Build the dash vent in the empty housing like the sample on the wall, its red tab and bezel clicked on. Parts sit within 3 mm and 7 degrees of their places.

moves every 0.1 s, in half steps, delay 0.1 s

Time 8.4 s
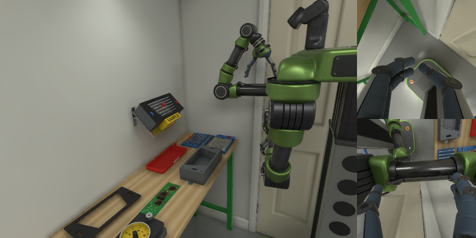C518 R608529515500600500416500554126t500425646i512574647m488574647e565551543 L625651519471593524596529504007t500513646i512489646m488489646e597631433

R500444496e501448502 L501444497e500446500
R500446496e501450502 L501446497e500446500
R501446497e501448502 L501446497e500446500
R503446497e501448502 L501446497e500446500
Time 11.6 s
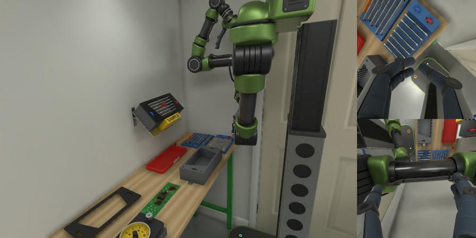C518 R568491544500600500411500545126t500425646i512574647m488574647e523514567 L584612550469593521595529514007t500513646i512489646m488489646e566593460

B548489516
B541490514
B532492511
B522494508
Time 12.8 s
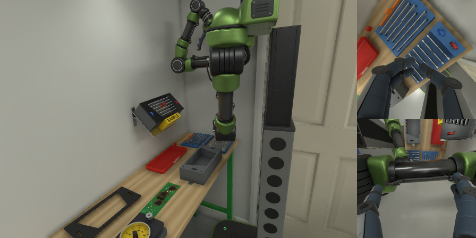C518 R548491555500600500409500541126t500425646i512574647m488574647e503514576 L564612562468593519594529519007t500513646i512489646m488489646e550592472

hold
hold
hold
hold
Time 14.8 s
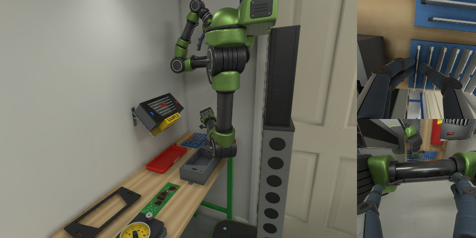C518 R549491555500600500409500541126t500425646i512574647m488574647e503514577 L546643545500600500551500586007t500513646i512489646m488489646e541600444

hold
hold
hold
L502498495
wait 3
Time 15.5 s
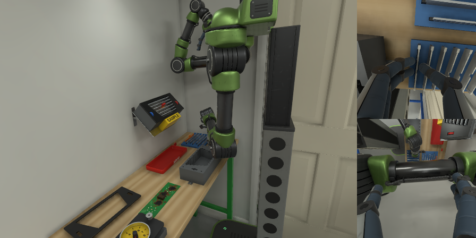C518 R549491555500600500409500541126t500425646i512574647m488574647e503514577 L546643545500600500552500586007t500513646i512489646m488489646e541600444

L502510499
L502520499
L501530497
L501530497
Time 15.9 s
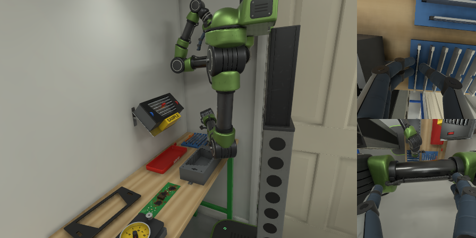C518 R548491555500600500409500541126t500425646i512574647m488574647e503514577 L546646545500600500552500586007t500513646i512489646m488489646e541600444

L501522497
hold
hold
Lt500495500i500503501m500503501
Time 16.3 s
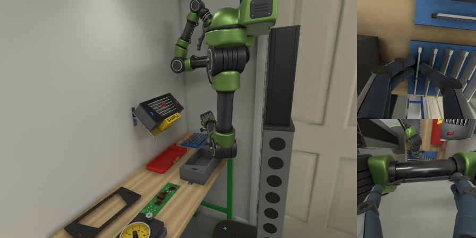C518 R548491555500600500409500541126t500425646i512574647m488574647e503514577 L546649545500600500551500586007t500513646i512489646m488489646e542600443

Li500504501m500504501
Lt500495500i500505500m500505500
hold
Lt500495497i500504498m500504498
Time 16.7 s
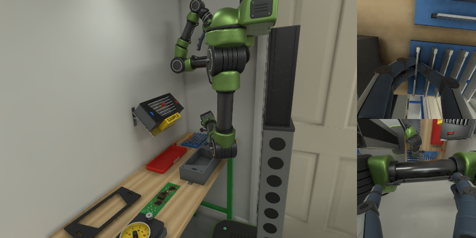C518 R549491555500600500409500541126t500425646i512574647m488574647e503514577 L546649545500600500552500586000t500509646i512492647m488492647e541600443

Lt500489494i500508496m500508496
Lt500483491i500512494m500512494
Lt500485492
Lt500485492i500512494m500512494
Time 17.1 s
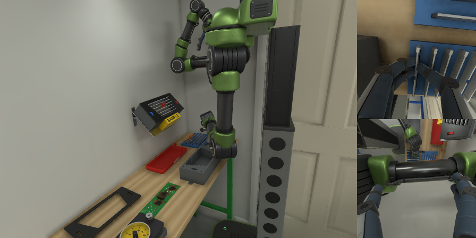C518 R549491555500600500409500541126t500425646i512574647m488574647e503514577 L546649545500600500552500586000t500507644i512493646m488493646e541600443

hold
L501496497
L500480496
L500458494
L496430489
L490410478
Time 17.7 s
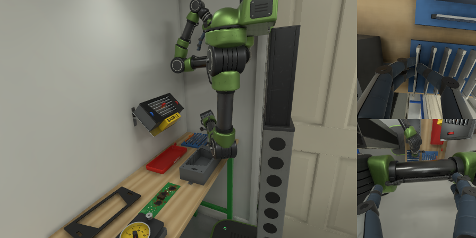C518 R548491555500600500409500541126t500425646i512574647m488574647e503514577 L546645544500600500552500586000t500507644i512493646m488493646e541600443

L472410451
L455424421499500498500
L439452393
L429478377497500499500
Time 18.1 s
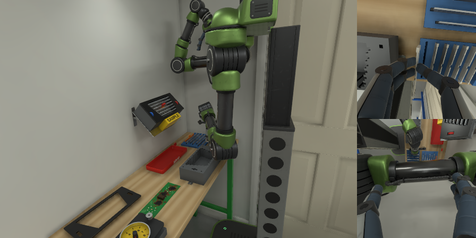C518 R549491555500600500409500541126t500425646i512574647m488574647e503514577 L541631536500600500551499586000t500507644i512493646m488493646e542601436

L426494370497500499500
L426500368497502497500
L426502370
L427502372
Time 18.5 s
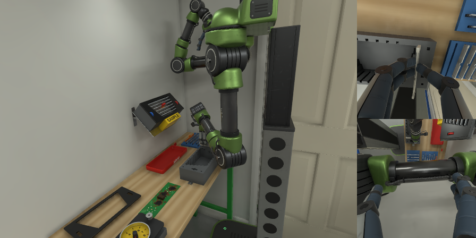C518 R548491555500600500409500541126t500425646i512574647m488574647e503514577 L528629514502600500552499586000t500507644i512493646m488493646e548599421

L429502377496500500500
L435502386
L447504407
L459508426
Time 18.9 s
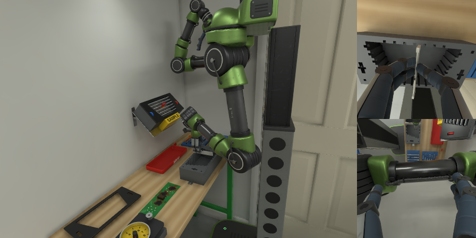C518 R548491555500600500409500541126t500425646i512574647m488574647e503514577 L516629494503600498552500585000t500507644i512493646m488493646e559597416

L468510444498500501500
L474510454
L484508470
hold
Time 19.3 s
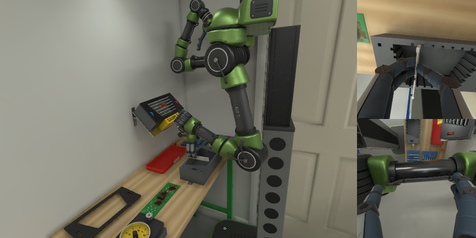C518 R548491555500600500409500541126t500425646i512574647m488574647e503514577 L510631484503600498552500586000t500507644i512493646m488493646e564596417

hold
hold
Lt500486493m500513494
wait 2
L500498500
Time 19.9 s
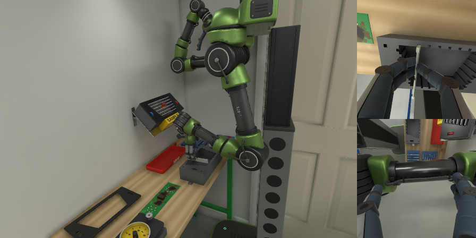C518 R548491555500600500409500541126t500425646i512574647m488574647e503514577 L509631483503600498552501585000t500507644i512493646m488493646e564596417

hold
hold
L502500499
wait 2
L504504499494500502500
L506510498491500504500
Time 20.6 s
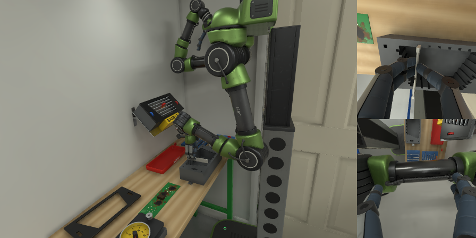C518 R548491555500600500409500541126t500425646i512574647m488574647e503514577 L509631483503600497552501586000t500507644i512493646m488493646e563596417

L506512500
L506510500
L504506499497498499500
L501504497
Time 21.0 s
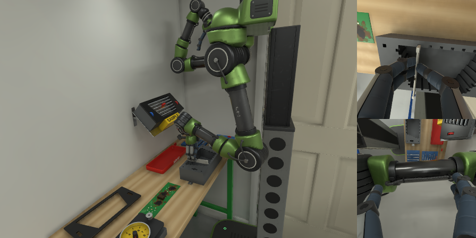C518 R548491555500600500409500541126t500425646i512574647m488574647e503514577 L510633483502600493552505586000t500507644i512493646m488493646e563596416

L497504499
L496504501
L498502501501500502500
L500502500501500504500
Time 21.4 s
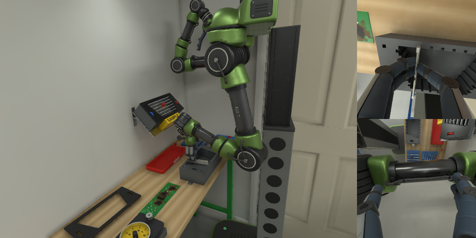C518 R548491555500600500409500541126t500425646i512574647m488574647e503514577 L509634483502600492551505586000t500507644i512493646m488493646e562597417

L502502499502502506500
L502502499500502506500
L504504500495502508500
L505506502491500510500
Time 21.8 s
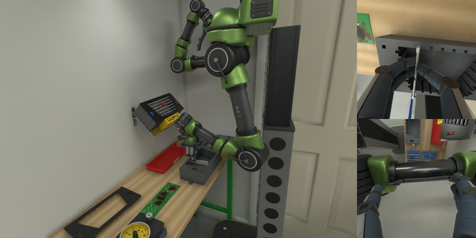C518 R549491555500600500409500541126t500425646i512574647m488574647e503514577 L509634483499600492552507585000t500507644i512493646m488493646e563596415

L505504502493500509500
hold
hold
Lt500487494i500513494
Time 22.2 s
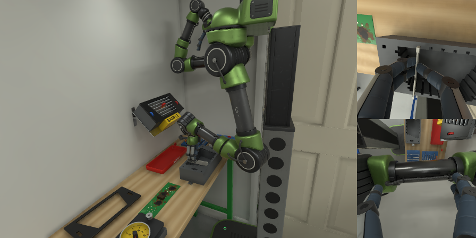C518 R548491555500600500409500541126t500425646i512574647m488574647e503514577 L510635484495599489551512585000t500507644i512493646m488493646e562596414

hold
L502502499498500501500
L503518501492500507500
L503534503484500515500
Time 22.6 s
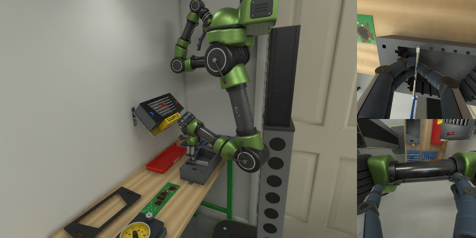C518 R548491555500600500409500541126t500425646i512574647m488574647e503514577 L510636484494599488551514585000t500507644i512493646m488493646e562596413

L503540503479500517500
L503534503478500515500
L503524503478500515500
L503520503481500512500
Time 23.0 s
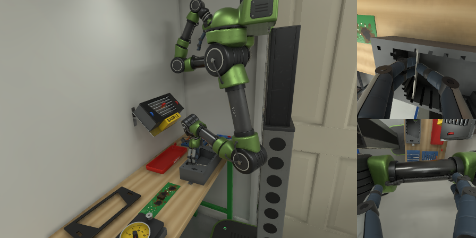C518 R548491555500600500409500541126t500425646i512574647m488574647e503514577 L510642484485596476549529582000t500507644i512493646m488493646e557597412

L503514501487500509500
L502510499t500490496i500510496m500510496
L502504499t500497499i500503499m500504499
L502500499t500501500i500499500m500499500
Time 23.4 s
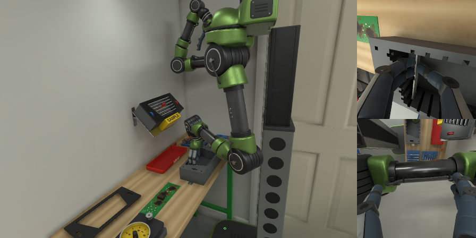C518 R548491555500600500409500541126t500425646i512574647m488574647e503514577 L510644484481593470548536580000t500507645i512492647m488492647e555597412

Lt500502500i500498500m500498500
Lt500503499i500497499m500497499
hold
Lt500502500
Lt500502501m500498500
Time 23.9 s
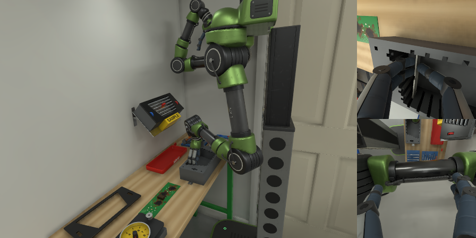C518 R548491555500600500409500541126t500425646i512574647m488574647e503514577 L510644484481593470548536580004t500510644i512489646m488490646e554597412

Lt500502501
L501496497503500497500i500499501
L500478496519500488500
L500456496536500477500
L504438505547500471500m500498501
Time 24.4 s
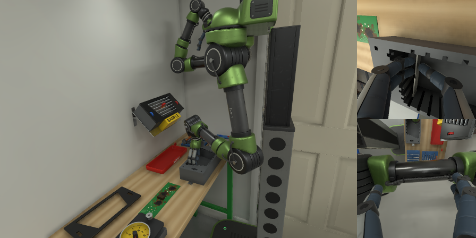C518 R548491555500600500409500541126t500425646i512574647m488574647e503514577 L510642484484596475549530582007t500512645i512488647m488489646e558596412

L512434521547500471500m500499501
L533452558533500481500
L556474594
L573490622
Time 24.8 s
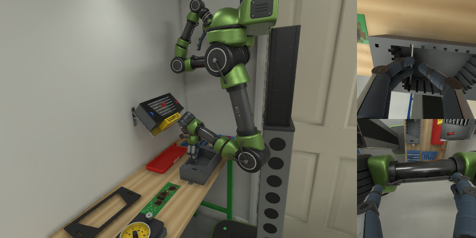C518 R549491555500600500409500541126t500425646i512574647m488574647e503514577 L513632490499600499551501586008t500512645i512488647m488487647e560596413

L578496631502500499500
L582498634
L582498634
L582500634
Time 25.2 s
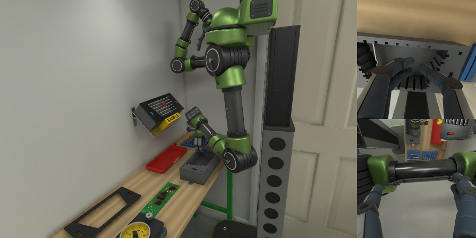C518 R548491555500600500409500541126t500425646i512574647m488574647e502514576 L526632512500600500551501586008t500512645i512488647m488488647e547599421

L580504630
L573516618
L564528604
L557542592
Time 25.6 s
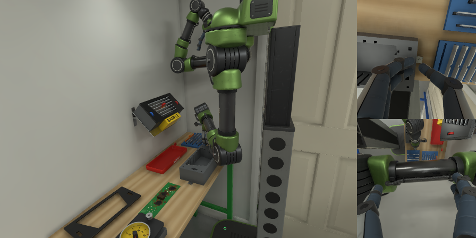C518 R548491555500600500409500541126t500425646i512574647m488574647e502514576 L539633533500600500551501586008t500512645i512488647m488488647e542600437

L551548583
L544548571
L535540557
L523526536
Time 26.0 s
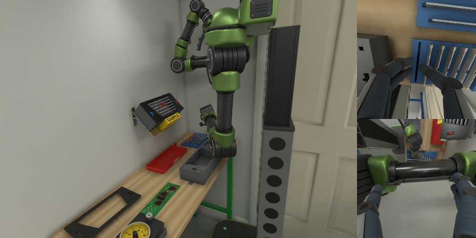C518 R549491555500600500409500541126t500425646i512574647m488574647e503514576 L548641547500600500551501586008t500512645i512488647m488488647e542600448

hold
hold
hold
hold
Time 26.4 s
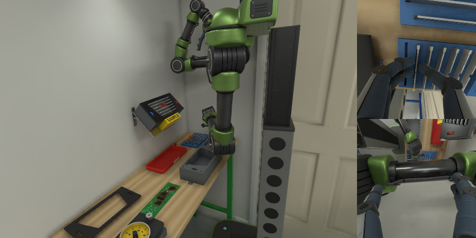C518 R549491555500600500409500541126t500425646i512574647m488574647e503514577 L550643551500600500551500586008t500512645i512488647m488488647e542599450

hold
hold
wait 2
L500510496
L500520496
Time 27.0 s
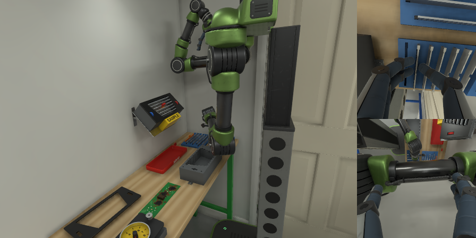C518 R549491555500600500409500541126t500425646i512574647m488574647e503514577 L550643551500600500551500586008t500512645i512488647m488488647e542599450

L500530496
L501530497
L502520499
hold
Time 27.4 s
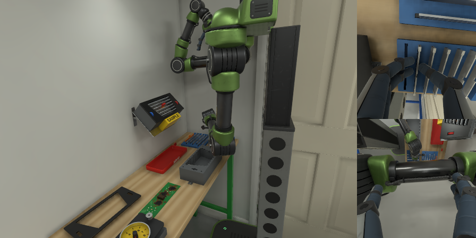C518 R548491555500600500409500541126t500425646i512574647m488574647e503514577 L549648550500600500551500586008t500512645i512488647m488488647e542599449

hold
L501500497t500497501i500505500m500505500
Lt500496501
Li500506500m500506500
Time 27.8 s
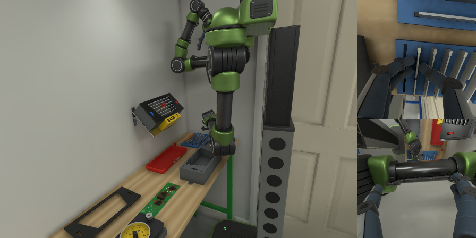C518 R549491555500600500409500541126t500425646i512574647m488574647e503514577 L550649550500600500551500586005t500511645i512490647m488489647e542599449

Lt500495500i500505500m500506500
Lt500494497i500505498m500505498
Lt500488493i500509495m500508495
Lt500483490i500513493m500512493
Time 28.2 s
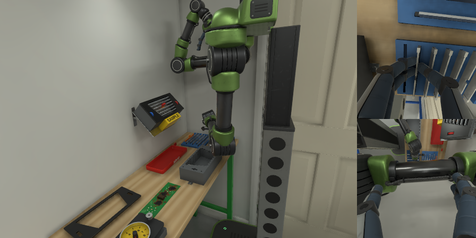C518 R549491555500600500409500541126t500425646i512574647m488574647e503514577 L550649550500600500551500586000t500509646i512493647m488493647e542599449

Li500512494
Lt500485492
Lt500485493i500513494
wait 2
L500480496
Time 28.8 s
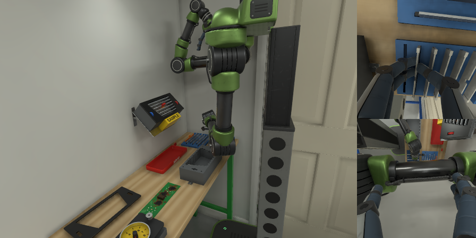C518 R549491555500600500409500541126t500425646i512574647m488574647e503514577 L550649550500600500551500586000t500507645i512494646m488493646e542599449

L496460491
L490434478
L482418464
L468412439499500498500
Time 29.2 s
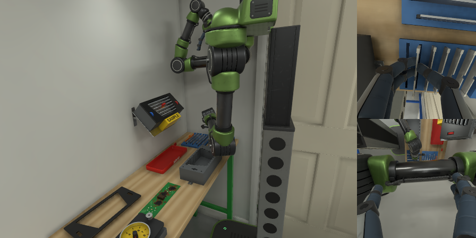C518 R549491555500600500409500541126t500425646i512574647m488574647e503514577 L548642549500600500551500586000t500507644i512493646m488493646e542600447

L455418417
L440446394497500497500
L435472381495500498500
L434494380494500496500
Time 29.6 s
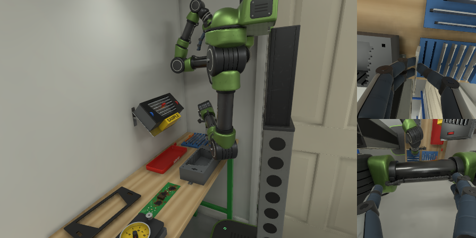C518 R549491555500600500409500541126t500425646i512574647m488574647e503514577 L540630535501600500551499586000t500507644i512493646m488493646e542601436

L440500388
L450504408
L461506427497500499500
L470508445
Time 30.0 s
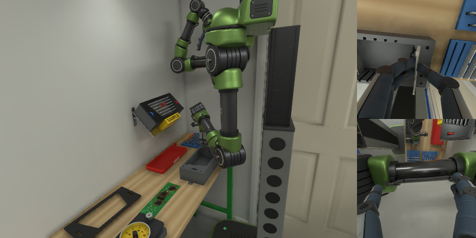C518 R548491555500600500409500541126t500425646i512574647m488574647e503514577 L530629517503600499551500586000t500507644i512493646m488493646e546600424

L476510456
L485508472
hold
hold
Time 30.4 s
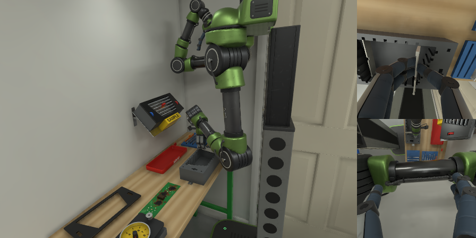C518 R548491555500600500409500541126t500425646i512574647m488574647e503514577 L526631510504600498551500586000t500507644i512493646m488493646e548599420

hold
hold
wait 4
L499508503488502485500
L498516505479504474500
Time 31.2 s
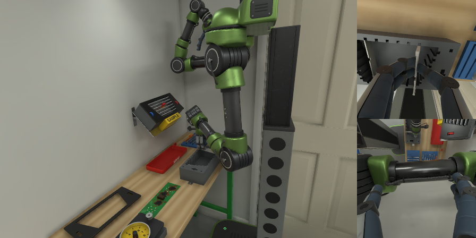C518 R548491555500600500409500541126t500425646i512574647m488574647e503514577 L526631510504600497551500586000t500507644i512493646m488493646e548599421

L496516506479504474500
L497512503
L499506498495500493500
L500504496
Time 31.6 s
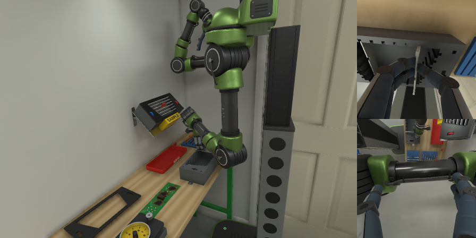C518 R548491555500600500409500541126t500425646i512574647m488574647e503514577 L525634511516598487553503585000t500507644i512493646m488493646e545600428

L499502498t500486493i500514493m500513494
L496502501
L496502501501500504500
L498504501
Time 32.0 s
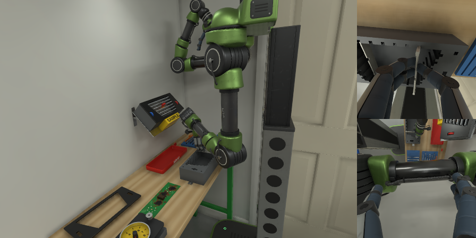C518 R549491555500600500409500541126t500425646i512574647m488574647e503514577 L525634511517598487553502585000t500507644i512493646m488493646e545600429

L502504499500502506500
L502502499498502507500
L504502500495502510500
L505504502494500511500
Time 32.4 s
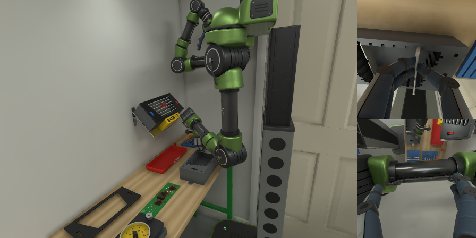C518 R549491555500600500409500541126t500425646i512574647m488574647e503514577 L525635511514598486553504584000t500507644i512493646m488493646e545600428

hold
hold
hold
hold
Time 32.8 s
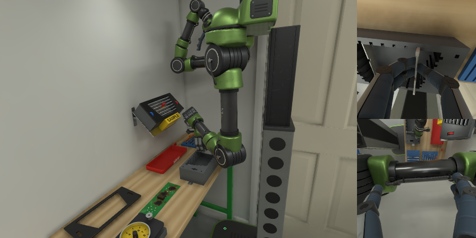C518 R548491555500600500409500541126t500425646i512574647m488574647e503514577 L525636511510598484553509584000t500507644i512493646m488493646e545600429

L501518497508500493500
L500538496518500485500
L500544496528500478500
L502536495533500479500
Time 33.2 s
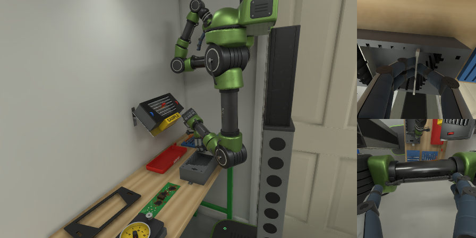C518 R548491555500600500409500541126t500425646i512574647m488574647e503514577 L525639511515598489553502585000t500507644i512493646m488493646e547600425

L500524496533500481500
L501518497530500484500t500487494i500515492
L501514497521500488500
L504510499t500490495i500512494m500509496
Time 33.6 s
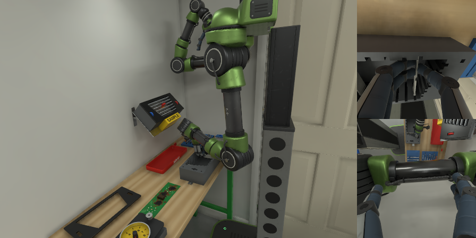C518 R548491555500600500409500541126t500425646i512574647m488574647e503514577 L525644510526596507552480583000t500508645i512493646m488494646e551599421

Lt500496499i500504499m500503499
L504500500t500500499i500499500m500499500
Lt500502499i500498500m500498500
Lt500503499i500497500m500497500
